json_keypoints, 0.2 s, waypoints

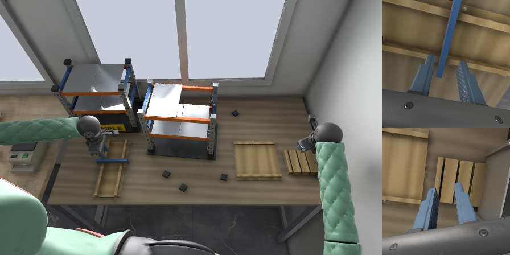R 665 -669 181, 36 5 -93, 43 -89 12, 24. L 590 209 110, 0 0 -100, -100 -10 0, 32. Base. Camera 51 -285 1107, 58 9 -81, 11 -99 -3
{"right": {"points": [622.5, -674.7, 292.6, 656.0, -649.4, 178.1, 674.9, -688.3, 183.3]}, "left": {"points": [590.1, 208.0, 229.8, 563.8, 206.0, 109.9, 615.9, 211.2, 109.8]}, "base": [0.0, 0.0, 0.000]}

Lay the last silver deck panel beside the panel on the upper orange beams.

{"right": {"points": [631.9, -706.0, 296.6, 654.4, -685.1, 178.5, 668.9, -726.1, 182.1]}, "left": {"points": [589.9, 208.3, 229.6, 563.6, 206.2, 109.7, 615.7, 211.4, 109.6]}}
